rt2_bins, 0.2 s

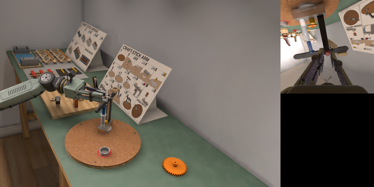R 657 -78 133, 37 -93 -1, 91 37 18, 20. Base. Camera 82 -665 560, 74 51 -44, 61 -78 13

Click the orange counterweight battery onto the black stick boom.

0 126 132 134 128 128 128 213 128 128 128
